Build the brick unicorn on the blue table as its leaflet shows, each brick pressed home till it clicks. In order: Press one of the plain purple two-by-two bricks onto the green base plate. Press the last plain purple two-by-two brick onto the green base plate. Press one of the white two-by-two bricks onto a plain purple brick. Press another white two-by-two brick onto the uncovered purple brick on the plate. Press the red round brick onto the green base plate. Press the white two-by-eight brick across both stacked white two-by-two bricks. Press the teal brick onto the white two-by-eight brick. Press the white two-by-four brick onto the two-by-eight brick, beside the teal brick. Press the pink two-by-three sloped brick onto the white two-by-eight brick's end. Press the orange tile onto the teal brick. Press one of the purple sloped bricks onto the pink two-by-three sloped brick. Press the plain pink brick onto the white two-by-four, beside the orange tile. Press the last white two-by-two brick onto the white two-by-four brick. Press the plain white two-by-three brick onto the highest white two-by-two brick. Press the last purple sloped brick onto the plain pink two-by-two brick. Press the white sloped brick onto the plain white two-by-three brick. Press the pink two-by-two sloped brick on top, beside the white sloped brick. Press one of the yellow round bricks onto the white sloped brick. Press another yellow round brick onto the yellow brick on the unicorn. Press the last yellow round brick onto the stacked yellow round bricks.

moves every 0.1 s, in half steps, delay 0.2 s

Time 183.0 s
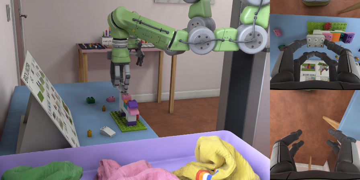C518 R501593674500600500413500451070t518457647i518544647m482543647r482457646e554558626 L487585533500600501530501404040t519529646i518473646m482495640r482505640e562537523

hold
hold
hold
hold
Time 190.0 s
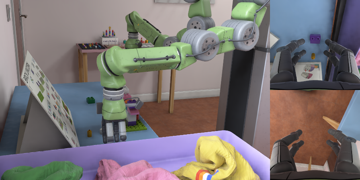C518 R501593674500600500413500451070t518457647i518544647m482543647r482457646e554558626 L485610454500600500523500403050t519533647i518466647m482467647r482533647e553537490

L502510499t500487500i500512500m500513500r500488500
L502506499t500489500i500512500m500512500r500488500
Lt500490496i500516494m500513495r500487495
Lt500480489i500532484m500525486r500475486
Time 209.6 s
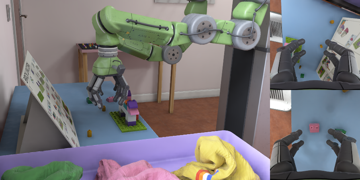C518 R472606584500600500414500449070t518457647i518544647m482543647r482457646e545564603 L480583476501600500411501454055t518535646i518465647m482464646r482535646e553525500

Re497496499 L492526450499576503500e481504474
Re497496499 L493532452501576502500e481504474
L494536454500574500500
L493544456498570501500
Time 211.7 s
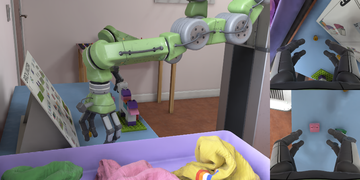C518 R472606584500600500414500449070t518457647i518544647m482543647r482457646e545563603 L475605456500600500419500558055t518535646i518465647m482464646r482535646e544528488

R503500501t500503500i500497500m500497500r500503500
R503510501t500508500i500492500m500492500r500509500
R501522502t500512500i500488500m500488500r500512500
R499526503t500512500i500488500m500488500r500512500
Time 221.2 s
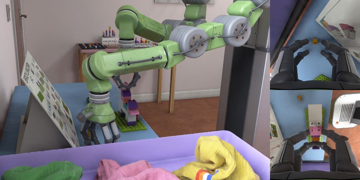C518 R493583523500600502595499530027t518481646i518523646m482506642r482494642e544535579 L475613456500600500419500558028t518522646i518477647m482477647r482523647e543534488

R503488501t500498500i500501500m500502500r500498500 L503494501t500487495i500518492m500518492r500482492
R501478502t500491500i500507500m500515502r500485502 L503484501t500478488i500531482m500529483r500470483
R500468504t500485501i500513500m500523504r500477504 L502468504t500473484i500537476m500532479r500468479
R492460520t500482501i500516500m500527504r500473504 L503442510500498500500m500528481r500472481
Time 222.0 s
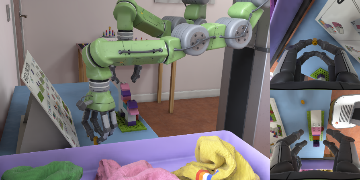C518 R492576526500600501595500531062t518462647i518539647m482532646r482468646e544531581 L475604457500600500418500557009t518512645i518487645m482495642r482505642e545532490

R462490608m500502500r500498500e495514541 L519434587501488497500e520496542
R465496609e498512539 L519446592501488497500
R469498612e500512538 L521452595501486497500
R474498613e503510539 L523456599502486499500
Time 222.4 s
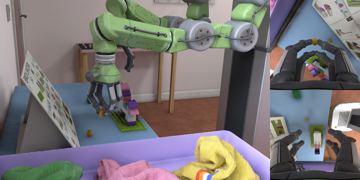C518 R483570549500600500595500530071t518457646i518544647m482542647r482458647e544532590 L478586473499600500414500551009t518512645i518487645m482495642r482505642e551530498

R479502613500500500500e505508538 L524462601502486499500e512498523
R483504613e505512536 L523466603501486497500e518500543
R488508613e504514534 L521468604499486498500e517494541
R490512614e508510532 L523472603500486500500
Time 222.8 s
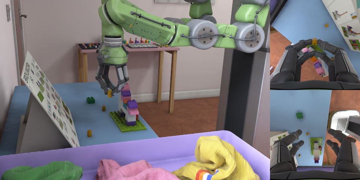C518 R477570573500600500595500531071t518457646i518544647m482543647r482457647e545534599 L483576493500600500409500542008t518512645i518487645m482495642r482505642e557530508

R494516612e505514531 L523478603502484499500
R498520603e507518526 L524484605502484499500t500474486i500538477m500528482r500472482
R501526592e507520521 L523490603502486499500
R503526569 L521498595502488499500
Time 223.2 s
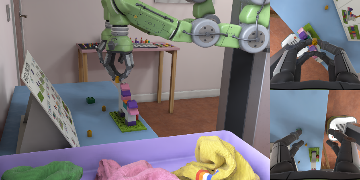C518 R475573597500600499595500531071t518457646i518544647m482543647r482457647e547537607 L488570515499600499405500532008t518512645i518487645m482495642r482505642e562530516

R504526546 L521508582502488499500
R503520523 L516518555502492499500t501475486i500536478m500526483r500473483
R502512508 L508526528502496499500t501476486i500535479r500474483e506508508
R502506499 L505524509t500476487i500535480m500525484r500475484
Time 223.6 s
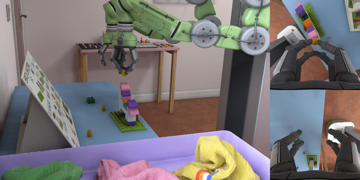C518 R475579613500600499595500531071t518457646i518544647m482543647r482457647e548541611 L492570535500600500403500523009t518512645i518487645m482495642r482505643e565532524

L503516501
hold
hold
hold
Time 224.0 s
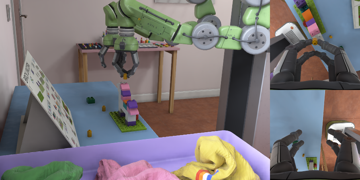C518 R475581614500600500595500531071t518457646i518544647m482543647r482457647e548543611 L493575539500600500402500521009t518512645i518487646m482495642r482505643e566534525

hold
R504498498
L504498495t500477488i500534480m500524485r500475485
R503498496
hold
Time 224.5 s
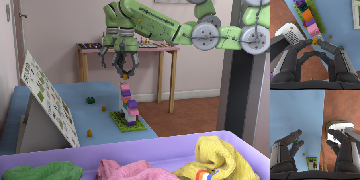C518 R475581614500600500595500531071t518457646i518544647m482543647r482457647e548543611 L493575539500600500402500521009t518512645i518487646m482495642r482505643e566534525

hold
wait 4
L502502499
L499504498
L501504497
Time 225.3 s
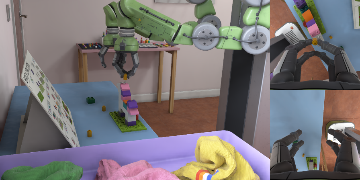C518 R475581614500600500595500531071t518457646i518544647m482543647r482457647e548543611 L493575539500600500402500521009t518512645i518487646m482495642r482505643e566534525

L502506499i500533481r500476485
L503506501
L502504499
L504504498
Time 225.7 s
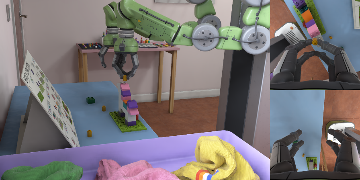C518 R475581614500600500595500531071t518457646i518544647m482543647r482457647e548543611 L493576539500600500402500521009t518512645i518487646m482495642r482505643e566535524

L504506498
hold
L502502499
hold
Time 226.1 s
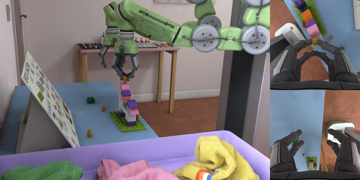C518 R475581614500600500595500531071t518457646i518544647m482543647r482457647e548543611 L493577539500600500402500521009t518512645i518487646m482495642r482505643e566536524

R502498499
hold
hold
L504508498
L504512498
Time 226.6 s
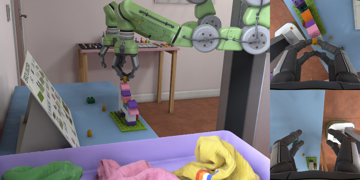C518 R475581614500600500595500531071t518457646i518544647m482543647r482457647e548543611 L493577539500600500402500521009t518512645i518487646m482495642r482505643e566536524

L504512500
hold
hold
L504514500
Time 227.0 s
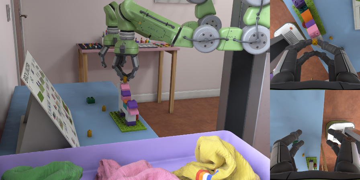C518 R475581614500600500595500531071t518457646i518544647m482543647r482457647e548543611 L493578539499600500402499521009t518512645i518487645m482495642r482505643e566536524

L504516500
hold
hold
Li500534480r500475484
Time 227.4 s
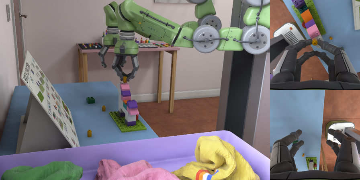C518 R475581614500600500595500531071t518457646i518544647m482543647r482457647e548543611 L493578539499600500402499521009t518511645i518487645m482495642r482505643e566536525

hold
hold
L504510500t500488495i500519492m500513493r500486493
L504508498t500499500i500501500m500501500r500499500
L504504498t500501500i500499500m500499500r500501500
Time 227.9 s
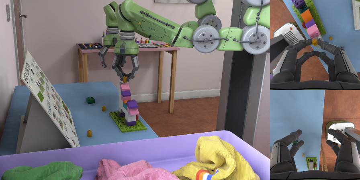C518 R475581614500600500595500531071t518457646i518544647m482543647r482457647e548543611 L493578539499600500402499521008t518511645i518487645m482495642r482505643e566536525

L504500500500500500500t500502500i500499500m500499500r500501500
L502494499t500502499m500499499r500501499
L502490499t500502500i500499500m500498500r500502500
L504484498t500506501i500494500m500491502r500509502
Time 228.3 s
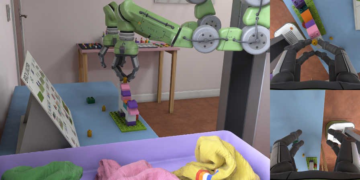C518 R475581614500600500595500531071t518457646i518544647m482543647r482457647e548543611 L493578539500600499402500521014t518514646i518484646m482493643r482507644e566536525

L504480500m500489503r500511503
L503476501t500505500i500496500m500490502r500510502
L503474501502500499500t500502500m500493501r500507501
L502478499t500501500m500496501r500504501
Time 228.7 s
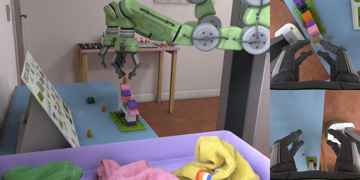C518 R475581614500600500595500531071t518457646i518544647m482543647r482457647e548543611 L493575538499600500402500521023t518519646i518480646m482486645r482514645e566535525

L502484499
hold
hold
L504500498
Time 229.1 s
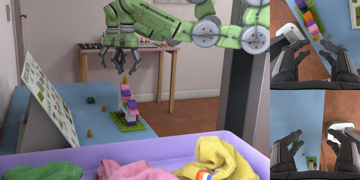C518 R475581614500600500595500531071t518457646i518544647m482543647r482457647e548543611 L493571539500600500402500521027t518521646i518478646m482479646r482521646e566532525

hold
Lt500498500i500502500m500502500r500497500
L506500499t500496500i500507500m500504500r500495500
L509500500i500506500m500504500r500495500
L509502500t500496500m500504500r500495500
L510502497t500496500i500504500m500504500r500495500
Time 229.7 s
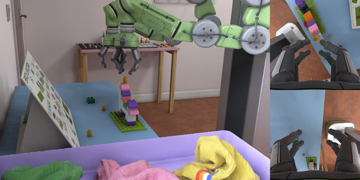C518 R475581614500600500595500531071t518457646i518544647m482543647r482457647e548543611 L494571539500600500402500521022t518519646i518480646m482481646r482519647e566531524

L510502497t500496500m500504500
L511502499i500504499m500504499r500495499
L511502499499500498500t500490496i500516494m500516494r500484493
L511502499t500499500i500502499m500503499r500497499
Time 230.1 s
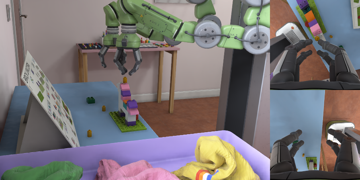C518 R475581614500600500595500531071t518457646i518544647m482543647r482457647e548543611 L495571538500600500402500521012t518514646i518486646m482485646r482513647e567532524

L506504499t500494497i500509496m500509496r500491496
L504508498t500504502i500493503m500495503r500507503
L502510499
L502510499
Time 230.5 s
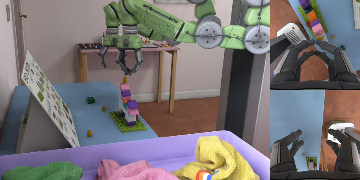C518 R475581614500600500595500531071t518457646i518544647m482543647r482457647e548543611 L497572538501600500402501521000t518509645i518494643m482492644r482506644e569532524

L502506499
L504508498m500499500r500501500
Lt501503502
Lt501504502
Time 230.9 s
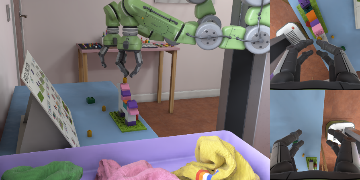C518 R475581614500600500595500531071t518457646i518544647m482543647r482457647e548543611 L496574538500600500402500521006t518510645i518488646m482488647r482512647e569534524

Lt501504502
Lt500505502
L504504498t500505503
L504500498
L502498499
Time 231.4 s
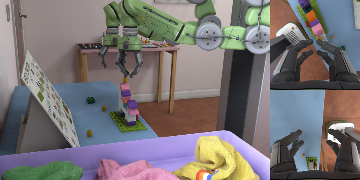C518 R475581614500600500595500531071t518457646i518544647m482543647r482457647e548543611 L496574538500600500402500521007t519511646i518488646m482488647r482513647e569534524

L502494499t500505502
L502486499
L502482499t500501500
L504486500t500497498
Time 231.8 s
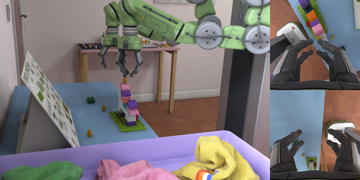C518 R475581614500600500595500531071t518457646i518544647m482543647r482457647e548543611 L496573538501600500402501521012t519515648i518488646m482487647r482513647e568533524

hold
L502498499
Lt500499500
L501498497t500503500i500497500m500497500r500503500
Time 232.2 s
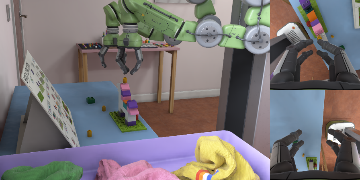C518 R475581614500600500595500531071t518457646i518544647m482543647r482457647e548543611 L497571538501600500402501521009t519513647i518488646m482487647r482513647e568531524

L497490490501502502500t500508500i500491500m500491500r500509500
L491482480501504502500t500513500i500486500m500486500r500514500
L477486456500510500500t500516500i500483500m500483500r500517500
L462498432500516500500t500515500i500485500m500485500r500515500
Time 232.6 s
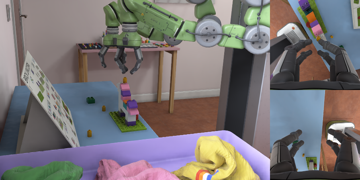C518 R475581614500600500595500531071t518457646i518544647m482543647r482457647e548543611 L496569537500600500402500522020t519518647i518482646m482482647r482518647e568531524

L451512415500520500500i500490500m500490500r500510500
L448524410498520501500t500504500
L449534409499520503500
L451540413499520503500
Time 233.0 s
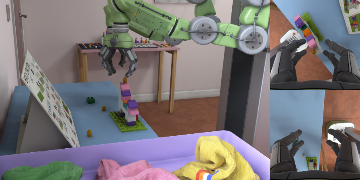C518 R475581614500600500595500531071t518457646i518544647m482543647r482457647e548543611 L486570522501600500406501533053t519535647i518466646m482466647r482534647e562528520

L453546416499520503500
L455554420499518503500
L457564423499516503500
L459572431499516503500
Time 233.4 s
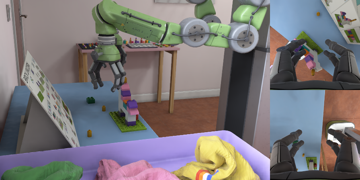C518 R475581614500600500595500531071t518457646i518544647m482543647r482457647e549543611 L475580504501600500412501547054t519535647i518465646m482465647r482535647e552529513

L469578446499512503500
L479578461499510503500
L488566477
L495548491
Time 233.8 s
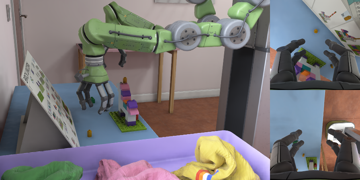C518 R475581614500600500595500531071t518457646i518544647m482543647r482457647e549543611 L467595491502600500417501555054t519535647i518465646m482465647r482535647e543531506

L502532499
L503518501
hold
L503502501
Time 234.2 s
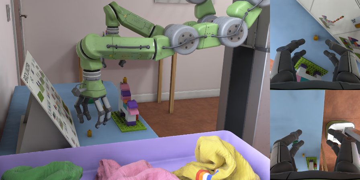C518 R475581614500600500595500531071t518457646i518544647m482543647r482457647e549543611 L466605489501600500418501557054t519535647i518465646m482465647r482535647e541534504

hold
hold
hold
hold
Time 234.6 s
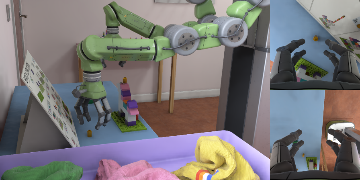C518 R475581614500600500595500531071t518457646i518544647m482543647r482457647e549543611 L466606489500600500418500557054t519535647i518465646m482465647r482535647e541535504

L503510501t500497500i500503500m500503500r500497500
L502522504t500495500i500505500m500505500r500495500
L502528504t500495500m500505500r500495500
L501526502t500495500i500505500m500505500r500495500
L502520499t500496499i500505499m500506499r500494499
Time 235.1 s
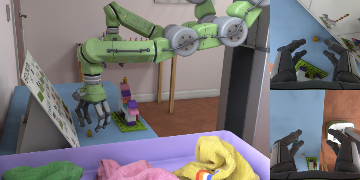C518 R475581614500600500595500531071t518457646i518544647m482543647r482457647e549543611 L466609489500600500418501557048t519532647i518468646m482468647r482532647e541536504

L503512501t500488497i500517496m500517496r500483496
L503506501t500498500i500503500m500503500r500497500
Lt500503501i500497501m500496501r500504501
hold
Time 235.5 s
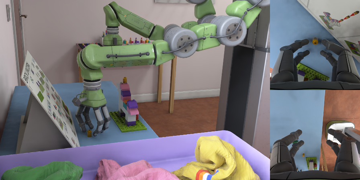C518 R475581614500600500595500531071t518457646i518544647m482543647r482457647e549543611 L466613490500600500418501557027t519523645i518479645m482479645r482521645e540537504

Li500496501
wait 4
Lt500495500i500506500m500505500r500495500
L504496498501502502500t500489500i500511500m500511500r500489500
Lt500488500i500512500m500512500r500488500
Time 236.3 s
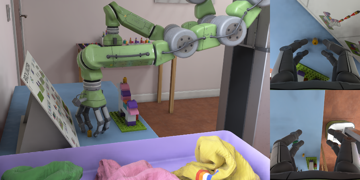C518 R475581614500600500595500531071t518457646i518544647m482543647r482457647e549543611 L466613490500600500418500557039t519528647i518473647m482473647r482527646e540537504

Lt500488500i500512500m500512500r500488500
Lt500496499i500507498m500506498r500494498
L503496501t500487495i500519492m500519492r500482492
L503484501t500479488i500531482m500529483r500472484e497488499
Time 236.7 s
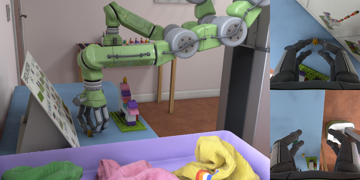C518 R475581614500600500595500531071t518457646i518544647m482543647r482457647e549543611 L466613489500600500418500557014t519515647i518485647m482484647r482516647e541538504

L503464501500498500500t500473485i500536477m500531480r500469481
L506436506500494500500i500535478m500526483r500474483
L510416515500488500500i500537477m500527483r500473483
L516402530500474500500
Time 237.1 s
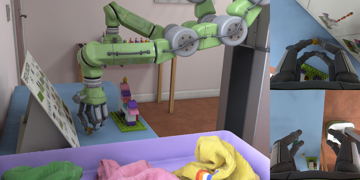C518 R475581614500600500595500531071t518457646i518544647m482543647r482457647e549542611 L466609489500600500418500557009t519512646i518487646m482495642r482505642e541536504

L524404546502460499500
L531412558501450497500
L534422568501444497500i500536478
L534432573501438497500
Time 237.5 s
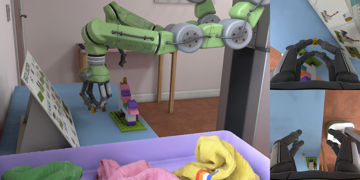C518 R475581614500600500595500531071t518457646i518544647m482543647r482457647e549542611 L469591495499600500409499541009t519512646i518487646m482495642r482505642e546533507

L536440576501436497500m500526483r500474484
L539446577502434499500
L539454579502432499500
L539462579501432497500t500475487i500535479m500526484r500475484
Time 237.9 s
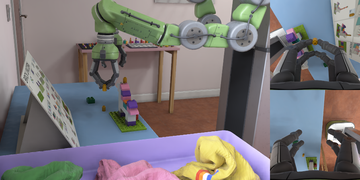C518 R475581614500600500595500531071t518457646i518544647m482543647r482457647e549542611 L476576510499600500400499499009t519512646i518487646m482495642r482505642e551531514

L539468581501432497500
L538478575501436497500
L533490566501442497500
L524506546500458500500t500476487i500534480m500525484r500476485
